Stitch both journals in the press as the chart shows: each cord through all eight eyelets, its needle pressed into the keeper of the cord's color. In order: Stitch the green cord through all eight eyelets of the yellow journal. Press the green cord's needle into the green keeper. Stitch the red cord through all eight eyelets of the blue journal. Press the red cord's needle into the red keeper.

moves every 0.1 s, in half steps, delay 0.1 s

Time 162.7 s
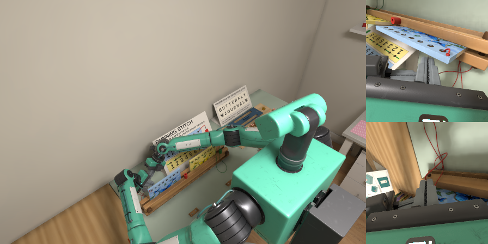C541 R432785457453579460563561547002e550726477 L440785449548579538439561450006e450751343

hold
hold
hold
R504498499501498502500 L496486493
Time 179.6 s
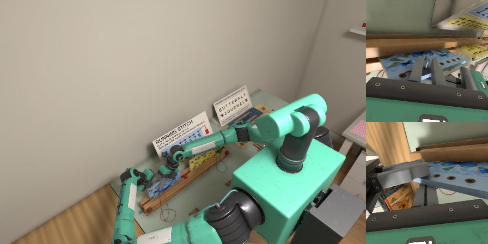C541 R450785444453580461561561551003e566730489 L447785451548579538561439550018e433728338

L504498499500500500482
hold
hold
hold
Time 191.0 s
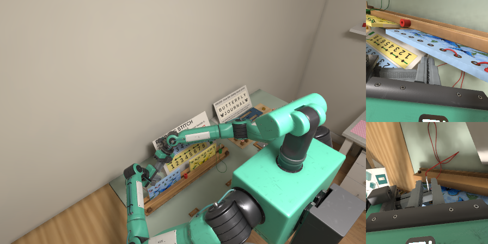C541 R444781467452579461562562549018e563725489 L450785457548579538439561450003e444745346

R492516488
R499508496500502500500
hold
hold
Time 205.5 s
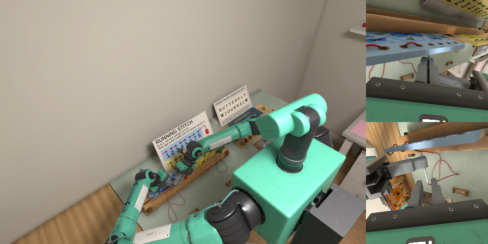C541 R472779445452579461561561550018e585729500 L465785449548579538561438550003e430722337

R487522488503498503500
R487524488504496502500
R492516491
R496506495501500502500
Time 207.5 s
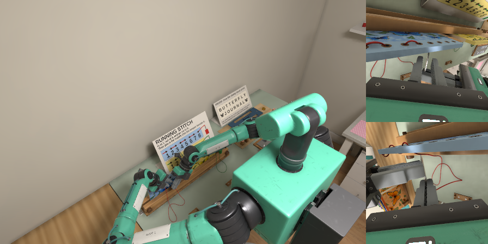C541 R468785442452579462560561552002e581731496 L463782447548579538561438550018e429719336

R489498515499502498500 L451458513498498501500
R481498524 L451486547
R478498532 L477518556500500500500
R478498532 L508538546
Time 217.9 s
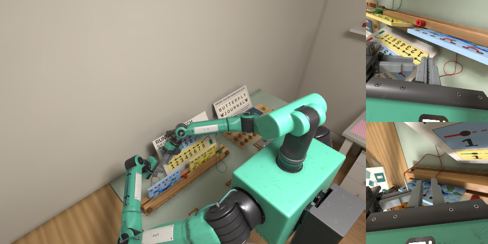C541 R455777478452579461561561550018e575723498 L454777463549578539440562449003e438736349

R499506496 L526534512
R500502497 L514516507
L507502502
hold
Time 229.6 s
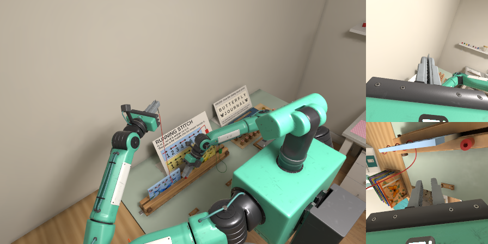C541 R484775454453579461562561550018e598726505 L463647445540500592591490460003e424687313

L515604505466494485500
L515602505467492486500
L517602504467492486500
L515604503466494485500
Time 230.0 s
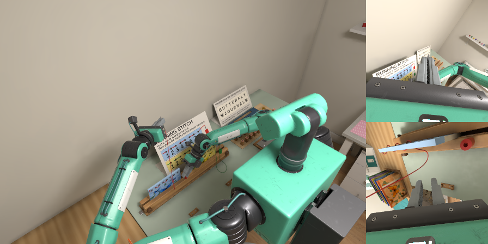C541 R484775454453579461562561550018e598726505 L466670446536519591591470470003e425686309

L514604504466494485500e496506517
L514604504466494485500
L513600502467492486500
L510604502467492486500
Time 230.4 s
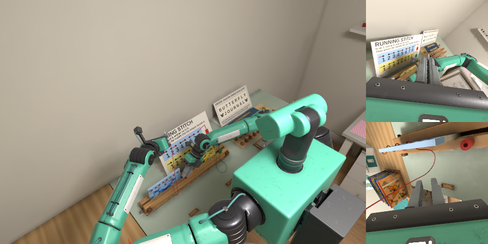C541 R484775454453579461562561550018e598726505 L469693447536537586587454484003e425688311

L508602501467494486500
L507600502466494485500
L504602502466492485500e495520534
L503600503467492486500e493516532
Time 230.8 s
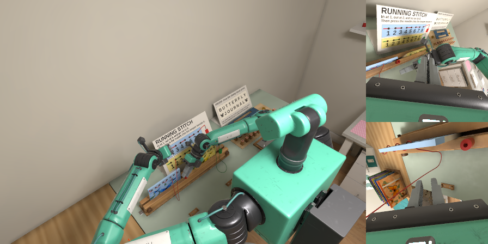C541 R484775454453579461562561550018e598726505 L470717447536554576582442502003e424693317

L500602503467492486500
L498602501466494485500
L498598501469494485500
L497598503469492485500
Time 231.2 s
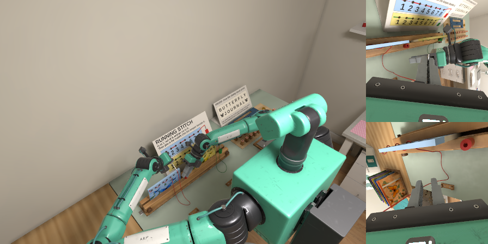C541 R484775454453579461562561550018e598726505 L469740448540568562574436522003e423698324

L497596503467492486500e499526545
L497600503467494486500e502528551
R500500497 L503596510471494488500e504534554
R499504496 L513592518478494490500e509540556
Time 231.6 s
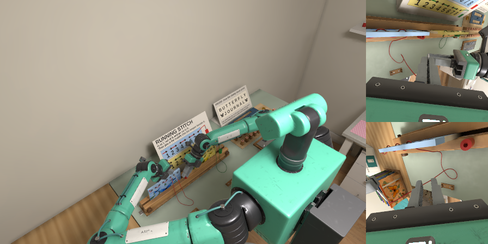C541 R484775454453579461562561550018e598726505 L468762449545576546565436542003e424704333

R498510494 L522580526488498495500e511540556
R496512493 L530568532
R496510493 L528552529498498501500
R498504494 L520532520
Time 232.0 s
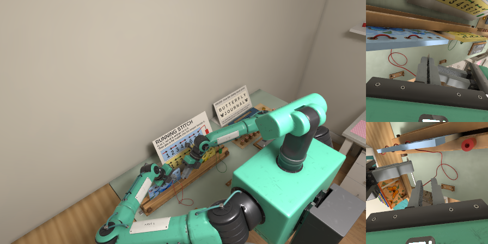C541 R483778453453579461562561550018e597727504 L472781454549578539561438550003e426713345

R499500496 L511514509
hold
L502498499
hold
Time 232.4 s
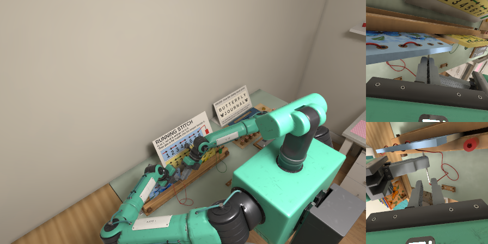C541 R482778452453579461562561550018e596727504 L475785457548579539560438551003e427716349

hold
hold
L502498499
L499498498
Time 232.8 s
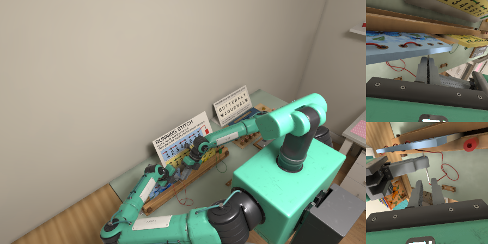C541 R482778453453579461562561550018e596727504 L475785457548579539560438551003e427716349

hold
hold
hold
R499508496501498502500
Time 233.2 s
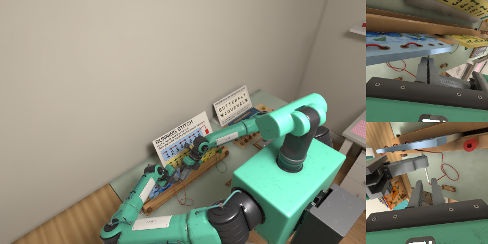C541 R482778453453579461562561550018e596727504 L474785457548579539560438551003e427716348

R492518491
R488524489501498502500
R487524488503498503500
R492518491
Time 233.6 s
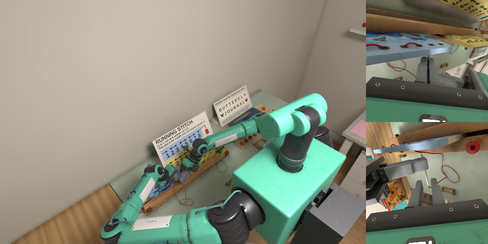C541 R480782451453579461560561551018e594729502 L474785457548579539561439551003e427716348

R498510494
R500502497
hold
R502498499500498500482
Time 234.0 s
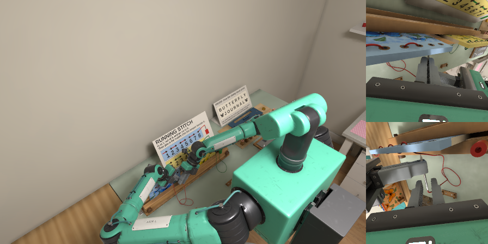C541 R478785450452579462560561552018e592731501 L474785457548579539561438551003e427716348

hold
R503498500
hold
L503498497500502500515
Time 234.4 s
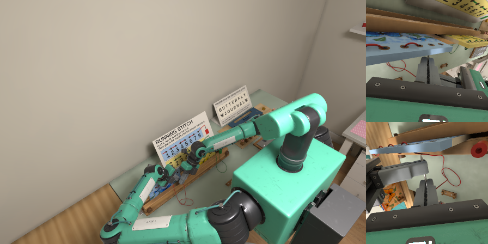C541 R478785450453579461559561552003e592731501 L474785457548579539560438551003e427716348

hold
L502498499
hold
hold
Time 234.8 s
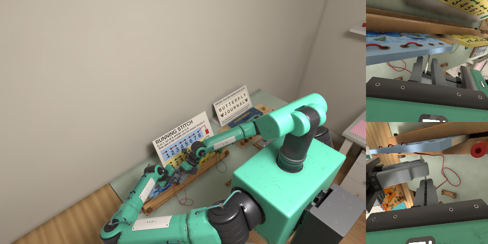C541 R478785450453579461559561552002e592731501 L474785457548579539561438550018e427716348

hold
R502498499500502500500 L498486494
R500498500 L487472488
R498496501499502498500 L470452481
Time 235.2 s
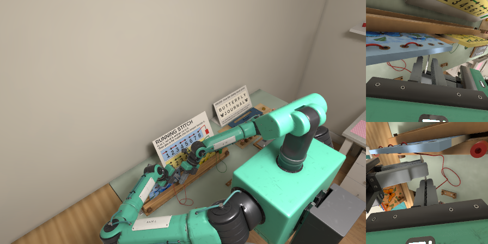C541 R478785450453579462560561552002e592731501 L474784456548579539561438550018e427715348

R494496505497504497500 L459442483
R486496515 L452458512498500501500e494480508
R481498524 L453486546e501496544
R478500532 L479518558500500500500e509514556
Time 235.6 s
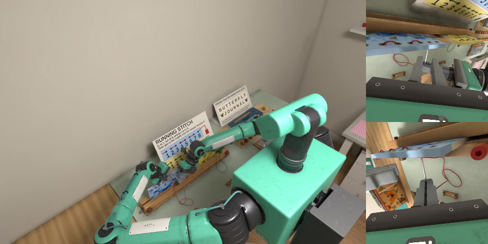C541 R476785452453579461561561550002e590730501 L465775455548579539561439550018e425710344

R479498531 L506540547
R483496523 L523544530
R487496516 L527536519
R494498511 L519524510
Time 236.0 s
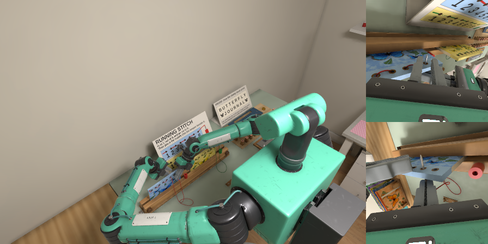C541 R471785458453579461561561550003e587729500 L464782465548579538561439550018e428714354

R497498505 L511512506
hold
hold
L503498497500500500482
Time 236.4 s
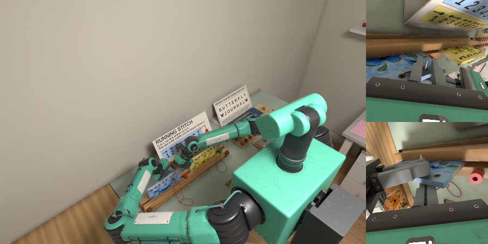C541 R470785460453579461561561550003e586729500 L466785467548579539561439550018e429717357

hold
hold
hold
hold
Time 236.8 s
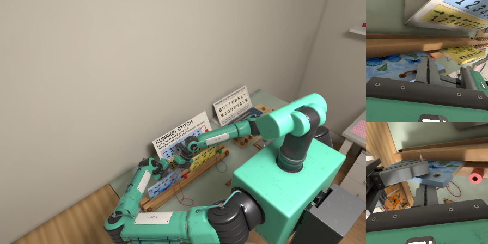C541 R470785460453579461561561550003e586729500 L466785467548579539561439550003e429717356

hold
hold
R503498500500502500515
hold
hold
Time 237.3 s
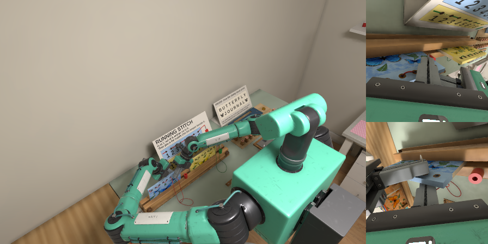C541 R470785460453579461562561550008e586729500 L466785467548579538561439550003e429717357

hold
R506494500 L495498507
R511484506 L487498519
R519470516 L473494533501500502500
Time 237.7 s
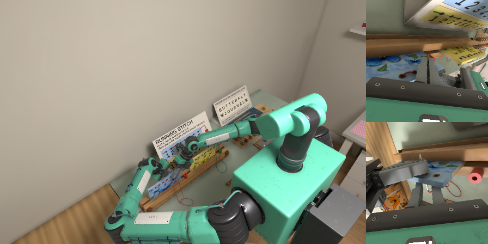C541 R470784460453579462562561550018e587729500 L465785468548579539561439550003e429717357

R525458520 L460488548503500503500
R525456523 L457466548510502505500e504488536
R518462524 L459428538521502509500e492474509
R510472521 L460404521527504513500e484470482
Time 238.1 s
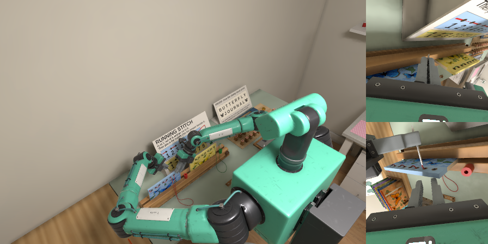C541 R474777464453579462562561550018e592725504 L457782477547578541562438548003e430716364

R501480520 L460396506530506514500e483472468
R497488524 L458396491532506512500e482472455
R492496528 L460400479530506514500e484478445
R489500528 L462400472529506512500e487480442
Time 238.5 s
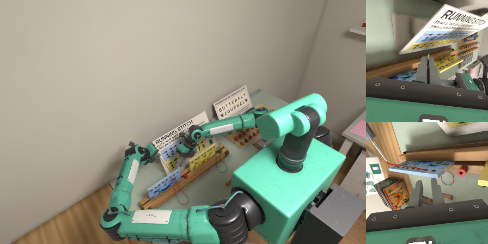C541 R475772470453579462562561550018e593723506 L448760479541572556570436531003e426709356

R487500527 L461398470529506512500
R487500527 L463398469529506512500
R488502526 L464400468529506512500
R489502528501500502500 L465398469529506512500
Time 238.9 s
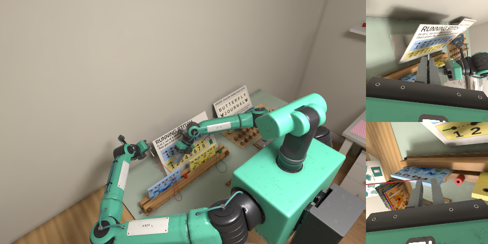C541 R472773476453579461562561550018e591722505 L439738473538562569577438513003e423704342

R489502530 L471394472530506514500e497480460
R486500530 L482392476532508512500
R486500530 L487388479532508512500
R490502525 L496386483533506514500
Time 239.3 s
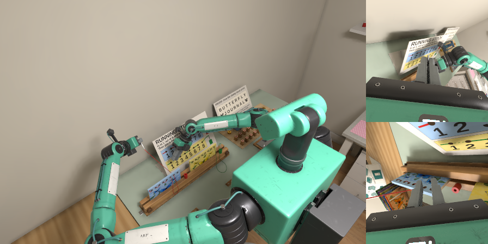C541 R469773483453579462562561550018e588722505 L432716467536548580583444496003e423700331

R496502514 L507386486533506514500e500490484
R498500504 L518386490530506514500e499488493
R500500500 L527384495530506514500e498492504
L537388500532508512500e498496513
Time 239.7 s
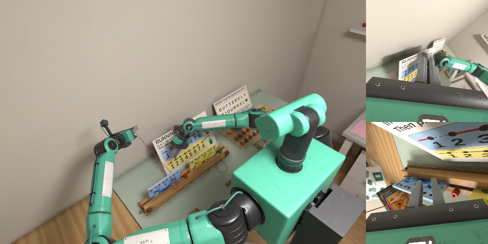C541 R467774486452579462562561550018e586722504 L432691464536531588588456480003e423698326

R502502499 L544392505532506512500e497498521
L549394508529506512500e495492525
R502502499 L553394507529506512500
L553396507529506512500
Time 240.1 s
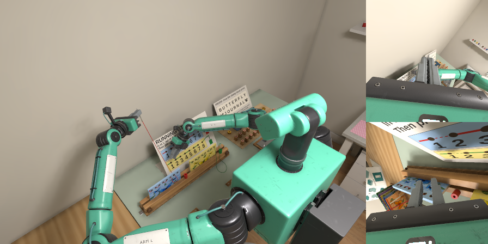C541 R466775486452579462562561550018e586722504 L440667465538514591590471467003e422695329

R503500497 L553400507527506513500
R502500499 L545414506522504510500
R502500499 L532440504517502507500e498490528
L520464501511502504500e499494517
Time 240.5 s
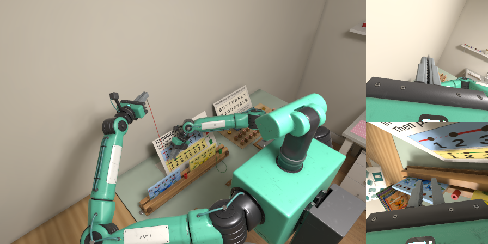C541 R466775486452579462561561550018e585722503 L450646466542500591590486459003e421693336

Le499500508
L504496499
hold
hold
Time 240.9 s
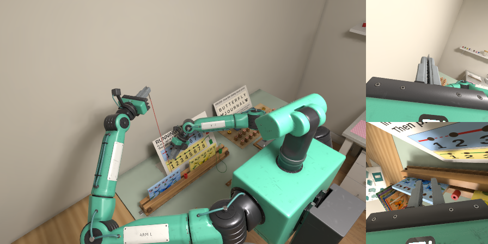C541 R466775486452579462562561550018e585723503 L452642467542496590590490457003e421692338

hold
hold
L507498499
hold
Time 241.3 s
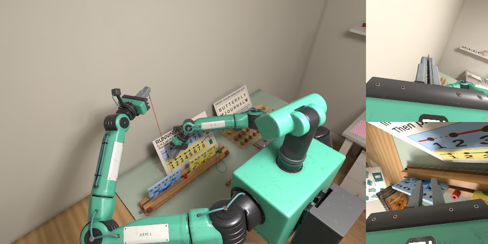C541 R466775486452579462562561550018e585723503 L452642467542496590590490457003e421692338

hold
hold
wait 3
L507514502501504507500
L508534503505508515500
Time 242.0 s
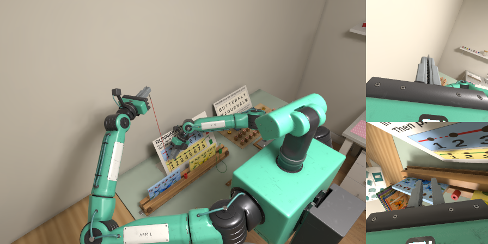C541 R466775486452579462562561550018e585723503 L453642467543496590590490457003e421692338

L509558508505514522500
L511572509506518529500
L513578510508518530500
L513578510506518532500e512546526
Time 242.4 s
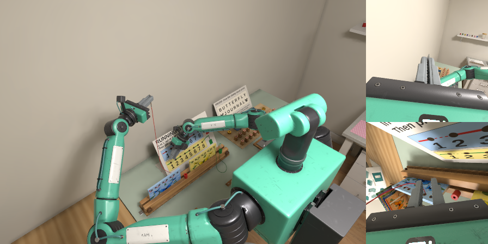C541 R466775486452579462562561550018e585723503 L454656468553501585585509447003e423702341

L513578510506520532500e511536525
L512580508506520532500
L512580508506518532500
L512580508506518532500
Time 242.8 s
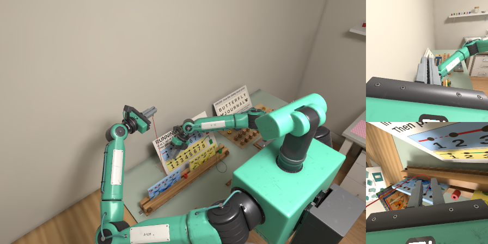C541 R466775486452579462562561550018e585722503 L456674470564510577571530437003e426711346

L511580509506518532500e510522523
L509582508506520532500e508516522
L510582505507520533500
L508580503507518533500
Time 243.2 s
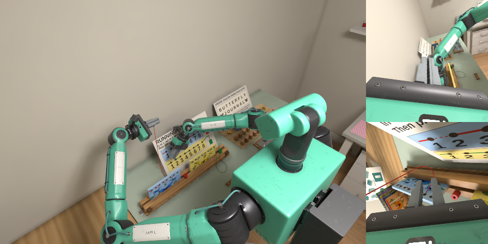C541 R466775486452579462562561550018e585722503 L458692472571522567552549430003e428717350

L508580503506518532500
L508580503506518532500
L508580501506518532500e506510516
L507580499506518532500e506508513
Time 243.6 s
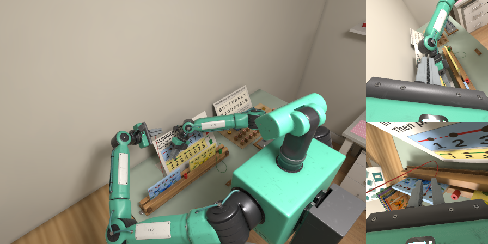C541 R466775486452579462562561550018e585722503 L459710473573536559528563428003e430721353

L506580498506520532500e507510515
L505580496506520532500e506510513
L505580496507518533500e506510510
L505578496507518533500e507510508
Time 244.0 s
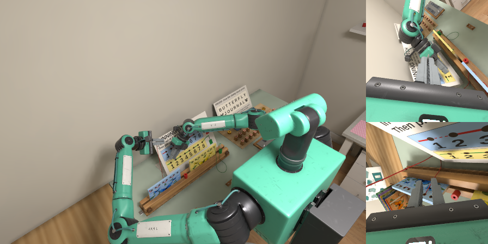C541 R466776486452579462562561550018e585723503 L459729472571550550501570429003e431723355

L503576492508518530500e507510508
L503580492506518532500
L503580492506518532500
L503578492506518532500
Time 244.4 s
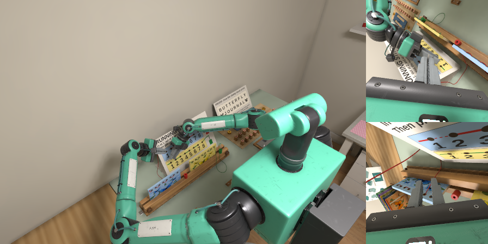C541 R466775486452579462562561550018e585722503 L460747471564563544474571435003e433726355

L502578490506518532500
R502498499 L503578492508518530500
R500500497 L511584498506516529500e509516508
R499504496 L520586504505514524500e512518514
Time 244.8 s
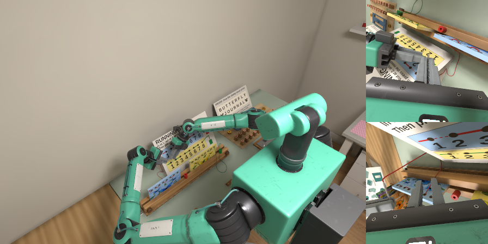C541 R466775486452579462562561550018e585722503 L460765469554575539449566445003e435729355

R498508494 L530578514503510516500
R496512493 L540570519502504509500
R496510493 L538554517
R498506494 L526534512
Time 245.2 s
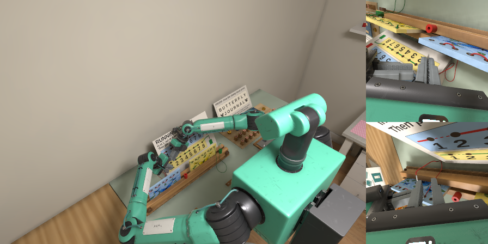C541 R465778485453579462562561550018e584724502 L467782472548579538439561450003e438734358

R499500496 L514516504
R500498497 L506502500
hold
hold
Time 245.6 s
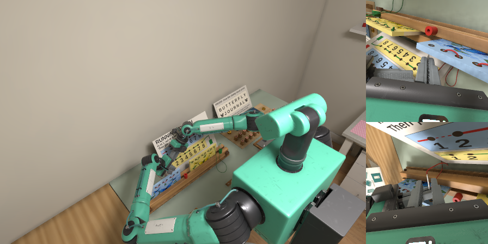C541 R464779484452579462562561550018e583724502 L469785474548579538439561449003e440737359

hold
hold
hold
L500496500
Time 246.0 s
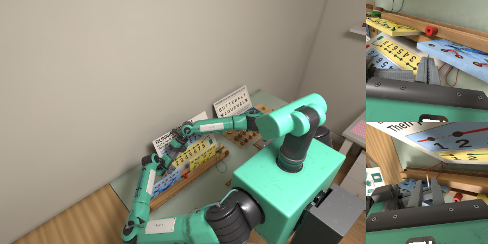C541 R464779484452579462562561550018e583724502 L469785474548579538439561449003e440737359

hold
L502498499
hold
hold
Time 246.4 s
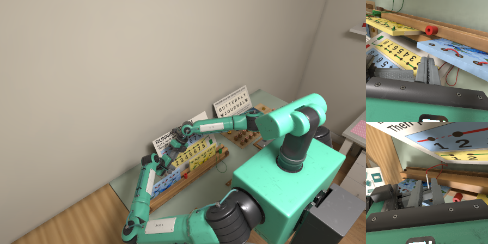C541 R464779484452579462562561550018e583724502 L469785474548579538439561449003e440737360

L502498499
hold
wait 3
R498506494499502498500
R494516490497502497500
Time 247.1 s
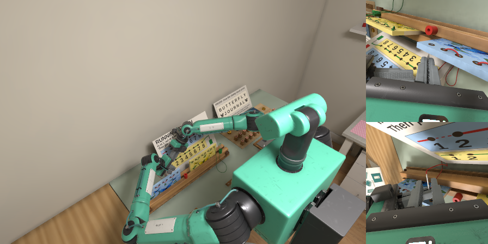C541 R464779484452579462562561550018e583724502 L469785474548579538439561449003e440737359

R491522487496502498500
R488520486496502498500
R492514488
R498508494
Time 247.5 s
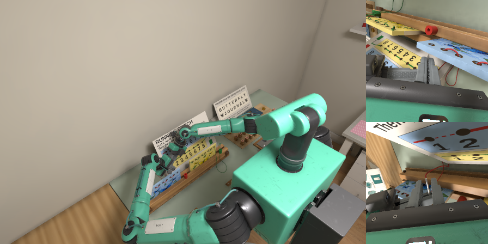C541 R461783482453579460564561547018e580726499 L469785474548579538439561449003e440737359

R502502499500502500500
hold
hold
R502498499500500500482
